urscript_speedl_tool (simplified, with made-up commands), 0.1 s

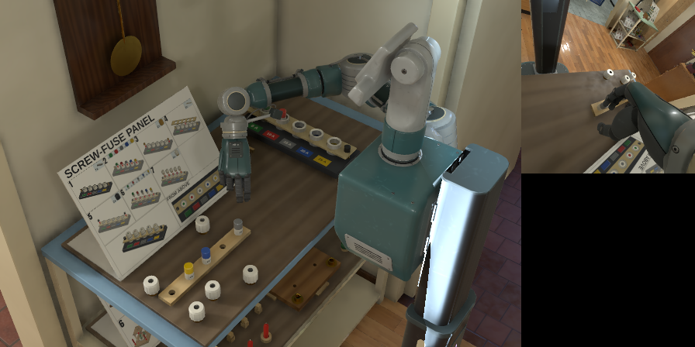R -45 1190 1252, 1 100 0, 4 0 -100, 35, tips 15 22 125, 23 71 125, 7 72 125, -10 40 66, -22 39 59. Base. Camera 1309, 0 67 74, 100 0 0

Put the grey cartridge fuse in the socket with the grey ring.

speedl(in_tool([-0.047, 0.104, 0.077, 0.00, 0.00, -0.23]), a=5)
rq_move(163)
set_thumb([0.000, 0.000, 0.000])
set_index([0.000, 0.000, 0.000])
set_middle([0.000, 0.000, 0.000])
set_ring([0.000, 0.000, 0.000])
set_little([0.000, 0.000, 0.000])
set_base([0.000, 0.000, 0.00])
